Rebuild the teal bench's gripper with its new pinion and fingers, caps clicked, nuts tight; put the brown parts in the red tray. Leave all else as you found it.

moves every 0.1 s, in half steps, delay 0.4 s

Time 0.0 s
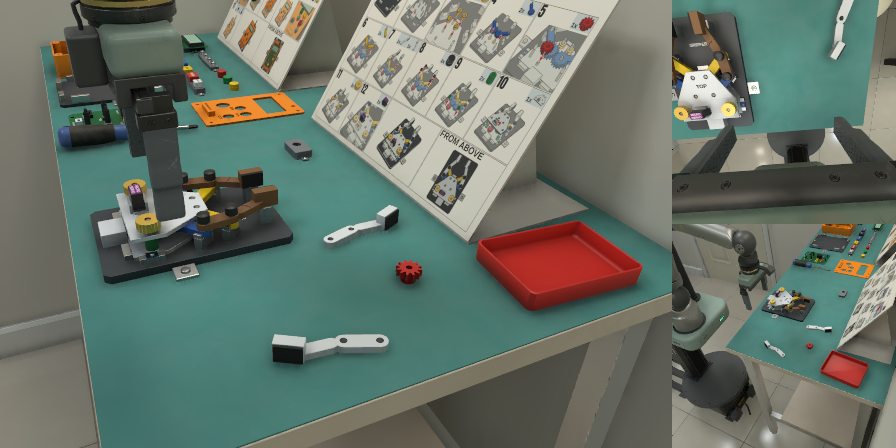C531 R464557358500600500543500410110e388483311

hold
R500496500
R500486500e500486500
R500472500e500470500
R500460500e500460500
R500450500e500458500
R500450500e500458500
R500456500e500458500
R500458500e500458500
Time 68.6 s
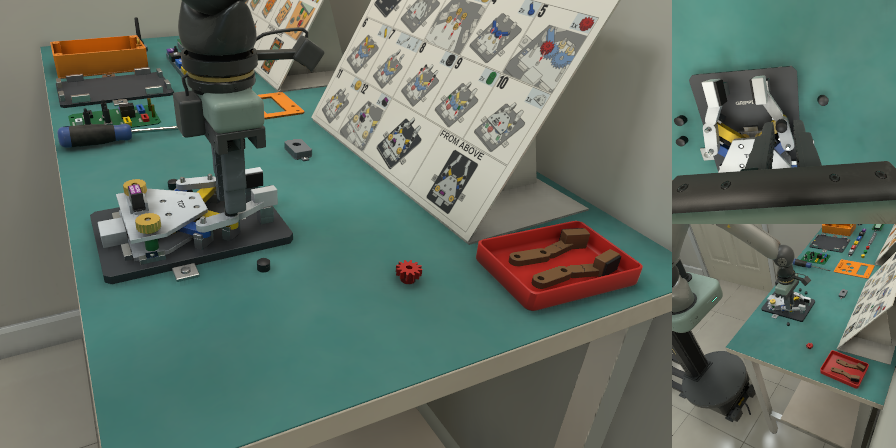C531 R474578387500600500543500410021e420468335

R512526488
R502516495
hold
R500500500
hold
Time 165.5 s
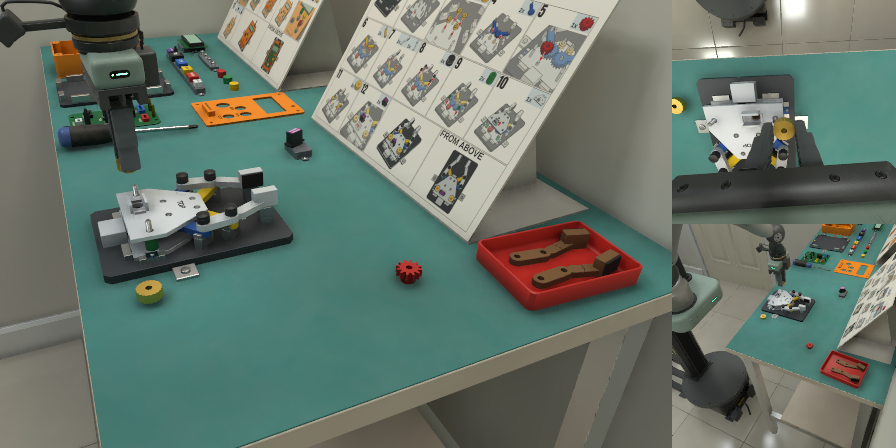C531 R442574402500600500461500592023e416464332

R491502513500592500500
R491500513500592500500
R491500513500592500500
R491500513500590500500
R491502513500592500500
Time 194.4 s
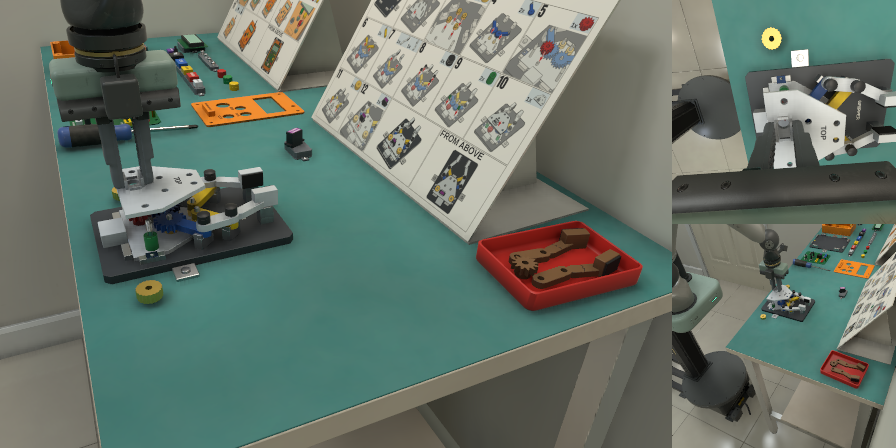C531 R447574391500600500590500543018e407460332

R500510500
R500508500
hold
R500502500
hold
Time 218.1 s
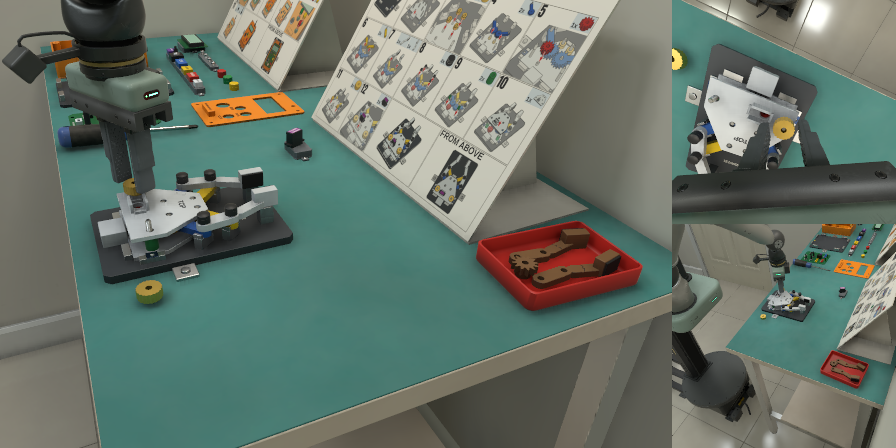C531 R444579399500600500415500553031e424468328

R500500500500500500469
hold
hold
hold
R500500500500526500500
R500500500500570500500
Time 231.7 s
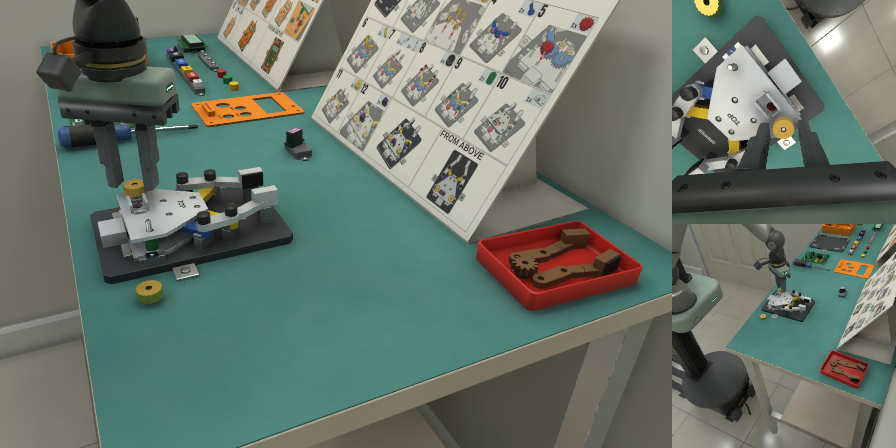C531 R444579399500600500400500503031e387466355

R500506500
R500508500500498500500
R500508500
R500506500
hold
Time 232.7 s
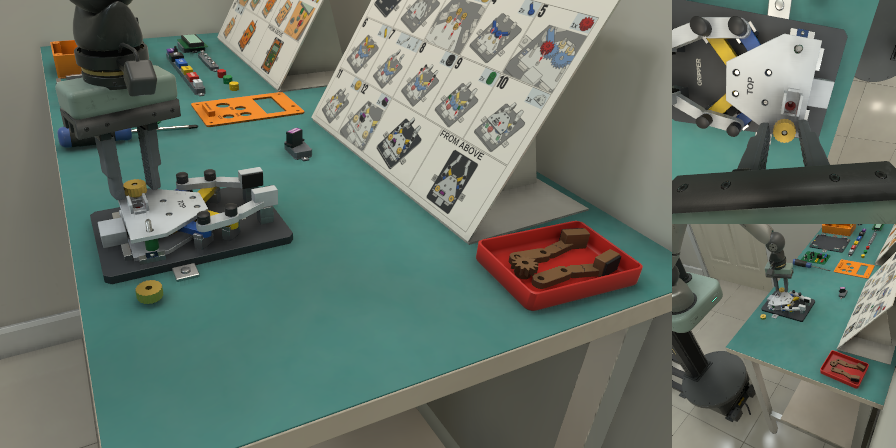C531 R444581399500600500423500436031e393465352

R500500500500508500500
R500500500500544500500
R500500500500578500500
R500500500500560500500
hold
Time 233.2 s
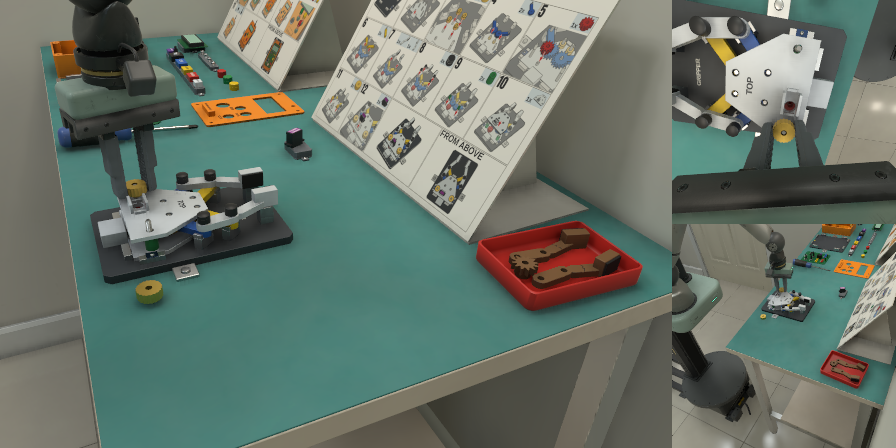C531 R444581399500600500422500437023e393465352

R500500500500504500500
hold
R500500500500502500510
R500500500500502500508
hold
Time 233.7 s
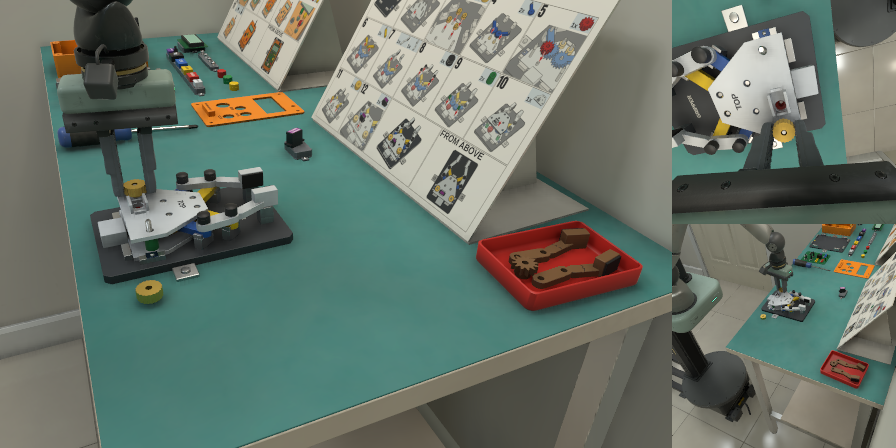C531 R444581399500600500404500471023e390466354

R500494500
R500488500500498500500
R501480497500494500500
R503474492500484500500
R508478483500464500500
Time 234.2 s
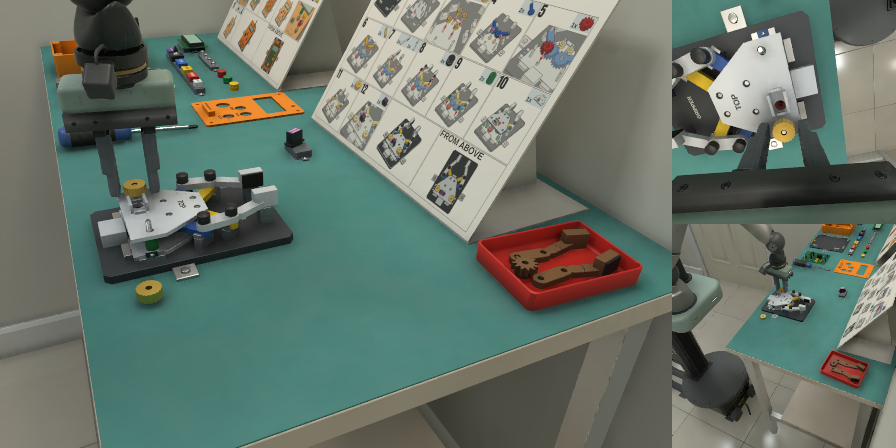C531 R444581399500600500404500472031e390466354

R510488473500442500500
R512494465500426500500
R512498461500418500500
R514502460500416500500
R514502460500414500500
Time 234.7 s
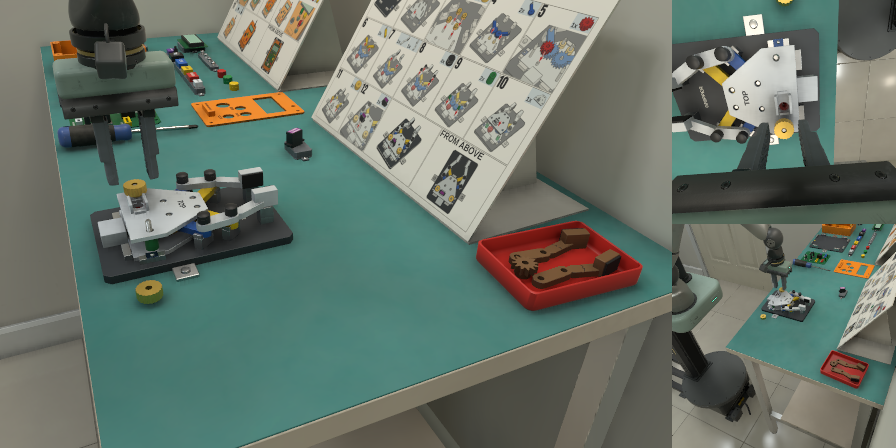C531 R445576396500600500412500453031e390463350

R515500462500414500500
R515502462500414500500
R514502460500414500500
R514502460498414501500
R514502460498414501500
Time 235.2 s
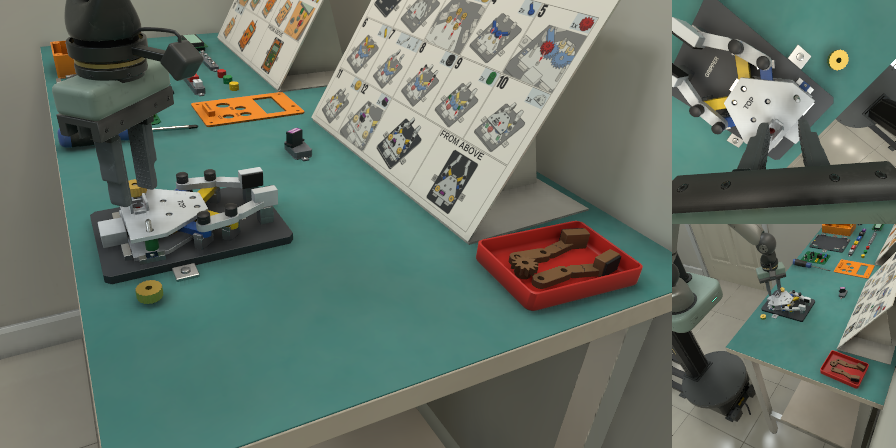C531 R449576385501600500471500404031e395460340

R512502461500414500500
R514500460500414500500
R515504462500416500500
R515518462500418500500
R512528465500424500500
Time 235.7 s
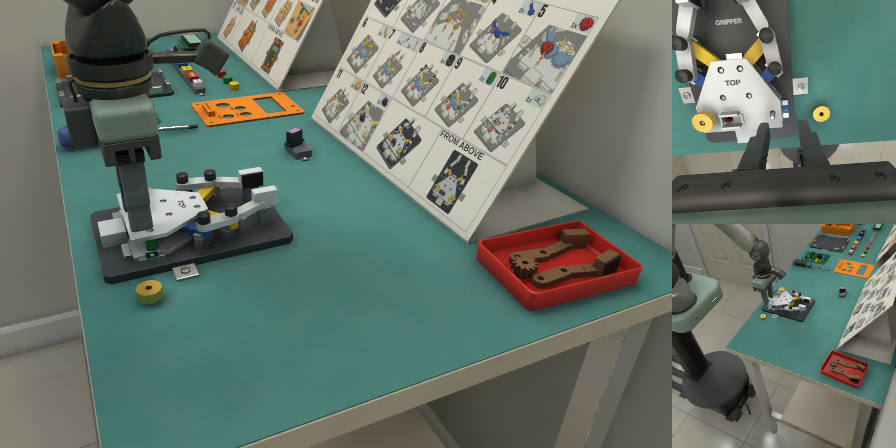C531 R453576375500600500551500414031e400458332

R508532474500442500500
R506526484500464500500
R503514492500484500500
hold
R500502500499500498500
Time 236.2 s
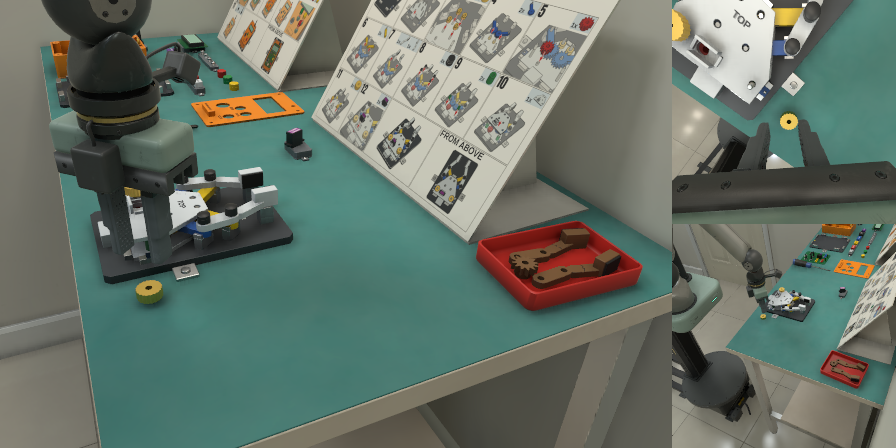C531 R456580365500600500594500467031e404457326

hold
R500500500500500500500
hold
hold
R500508500
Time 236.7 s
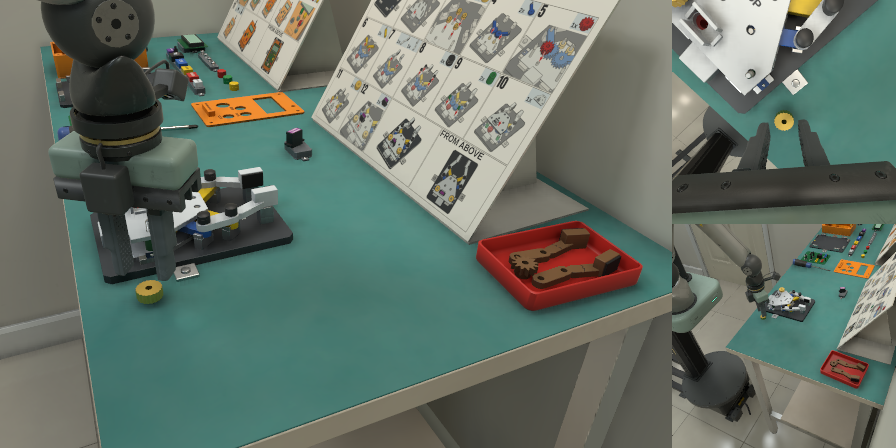C531 R457583363500600500599500483031e407458326

R500516500
R500524500
R500528500
R501524502
R500516500
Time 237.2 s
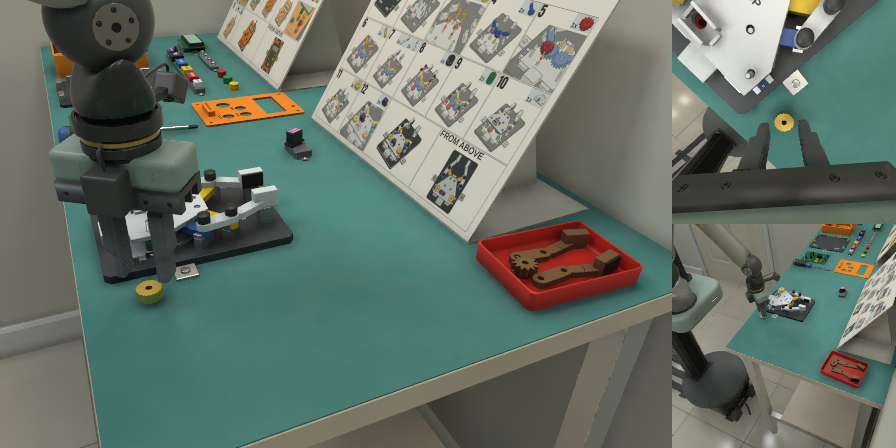C531 R457585363500600500599500483031e407459326

hold
hold
R500500500500500500469
hold
hold
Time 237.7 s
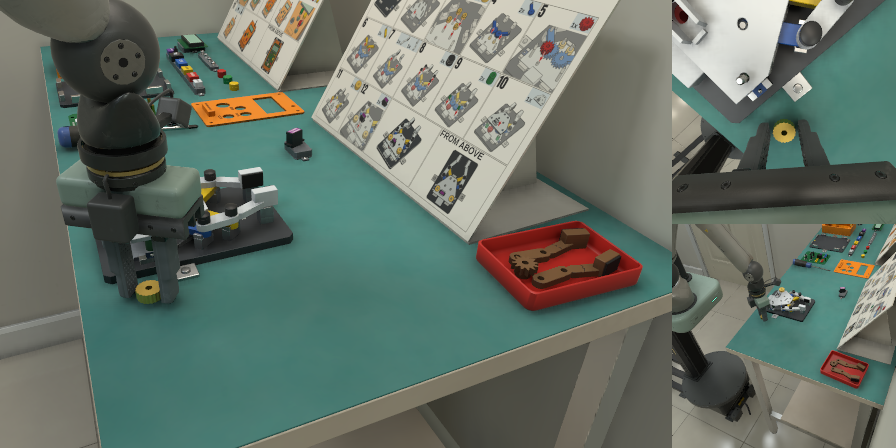C531 R457590363500600500599500483031e411461329

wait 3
R500492500
R500484500
R501470502500496500500
R501460502500490500500e475486490
R499456507500470500500
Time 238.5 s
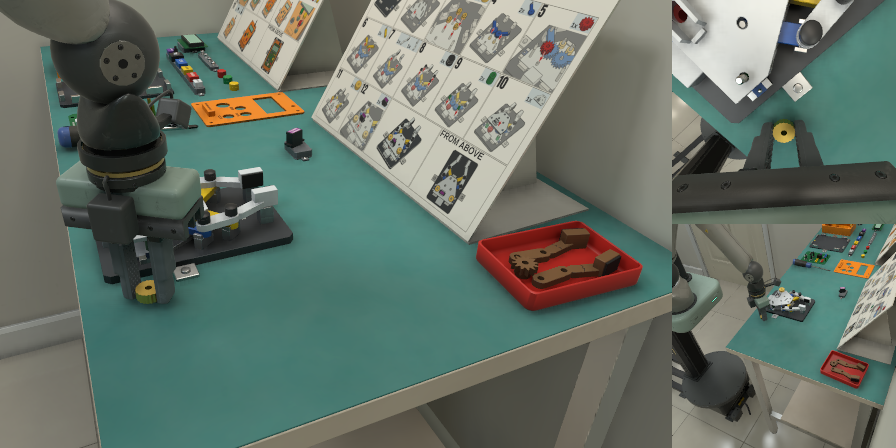C531 R457590363500600500599500483023e411461329

R497458512498448501500
R496464515498430501500
R495472518500418500500
R495484518500414500500
R496490520500414500500
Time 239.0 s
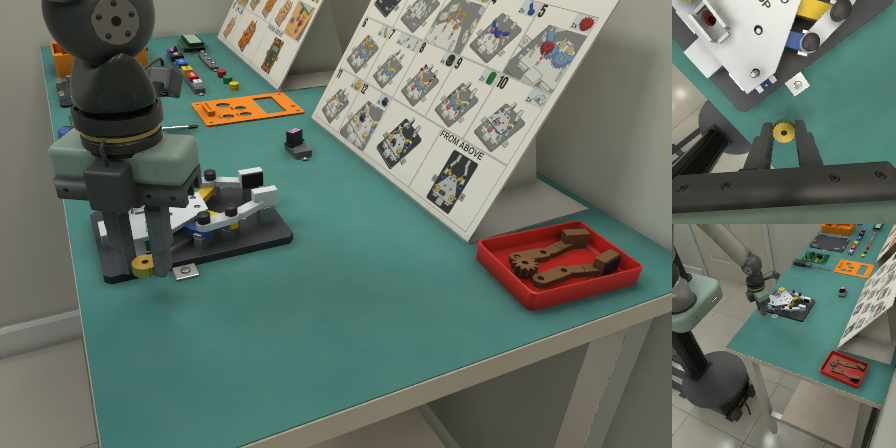C531 R457582364500600500600500494023e406458326

R496496520500414500500
R495498518500414500500
R495500518500412500500
R496500520501412502500
R498498519501414502500
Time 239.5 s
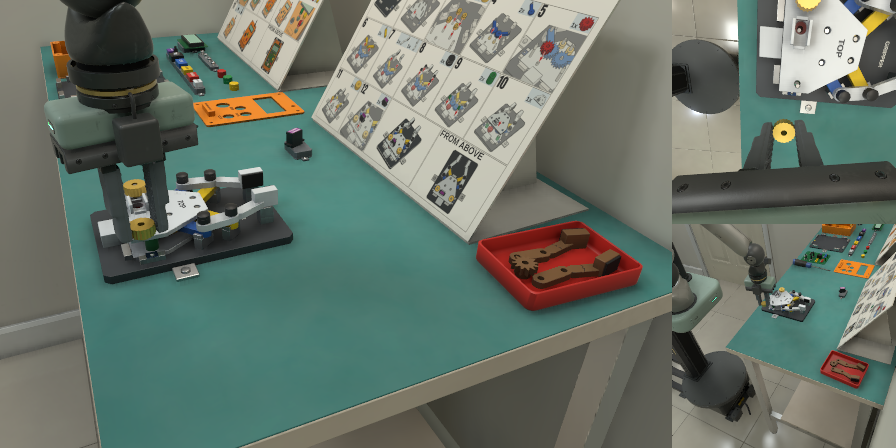C531 R455575369500600500576500565023e405457323

R496498520502414499500
R495498518502412499500
R495500518500414500500
R495500518500418500500
R495498518500422500500
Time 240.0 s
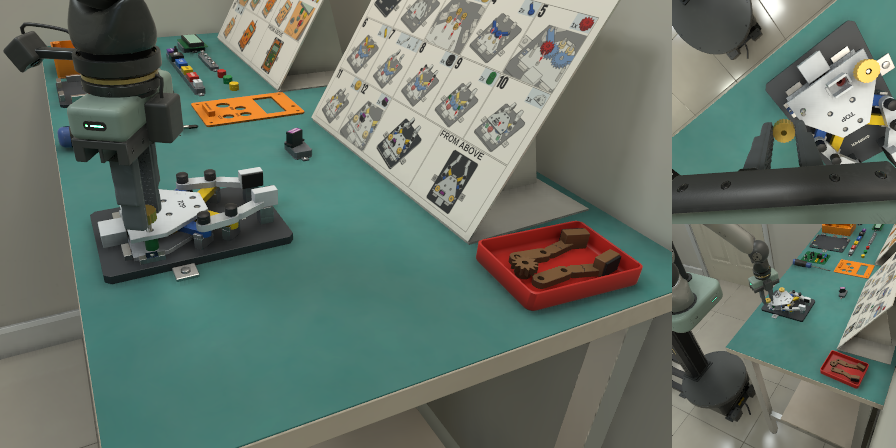C531 R454575373500600500512500599023e409458321

R499498512500442500500
R500500509500464500500e517506490
R498500505500482500500
hold
hold
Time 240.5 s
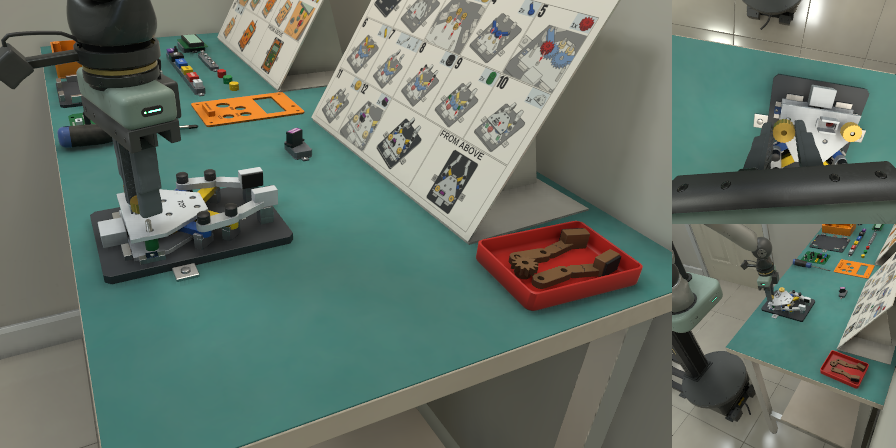C531 R453574379500600500431500572023e414460320

hold
R500504500
R500510500500498500500e515506495
R500516500e522510494
R501518497e518510496
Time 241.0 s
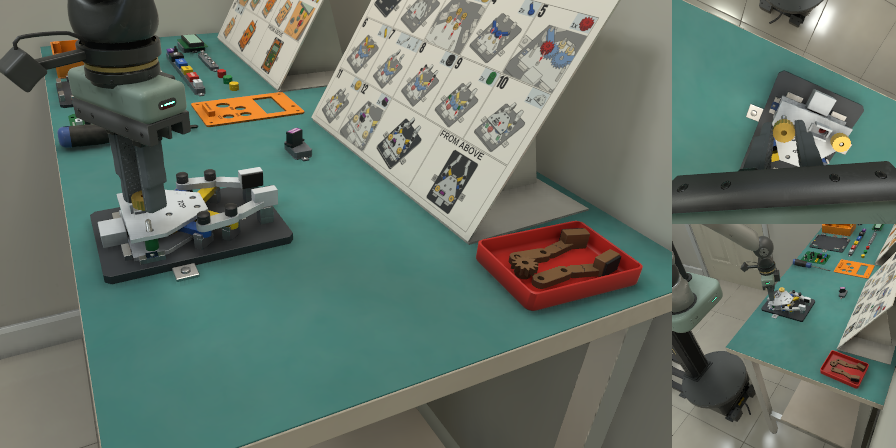C531 R453574380500600500419500559023e416460319

R500518500e516510497
R502516499e516508497
R500512500e514506496
R500506500e511506495
R502504499
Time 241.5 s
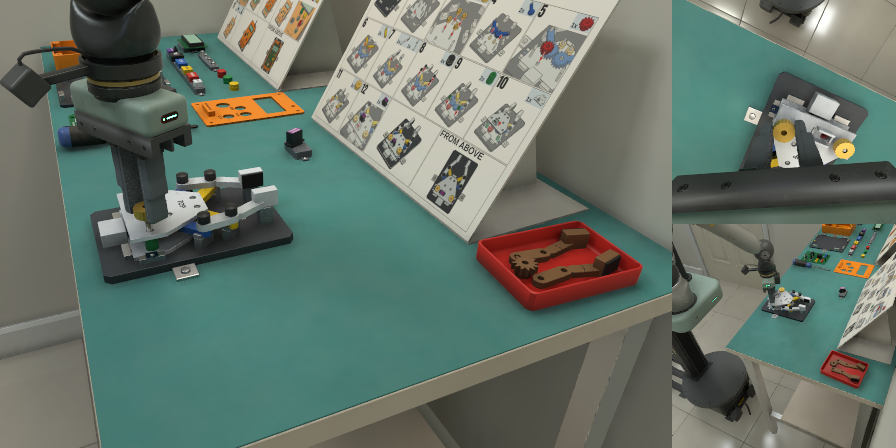C531 R453578380500600500419500558023e419462318

hold
hold
R501502502500546500500
R500502500500592500500
R500502500500608500500
R500502500500610500500
